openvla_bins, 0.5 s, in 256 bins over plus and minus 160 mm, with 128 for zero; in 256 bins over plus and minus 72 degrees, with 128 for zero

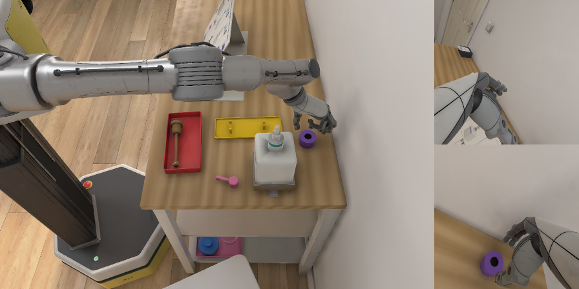R 294 -56 1055, 8 58 81, 98 12 -18, 65, tips 12 10 134, 25 92 136, 6 92 135, -11 43 72. L -65 -547 991, 76 64 -11, -57 57 -60, 104, tips 9 10 133, 25 -112 135, 7 -113 135, -11 -113 131. Base. Camera 927, -8 -58 -81

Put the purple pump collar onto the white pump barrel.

129 144 152 128 128 128 149 128 131 128 128 126 128 128 125 128 128 128 128 128 128 128 128 128 128 255 128 128 128 128 128 128 128 128 128 128 128 128 128 128 128
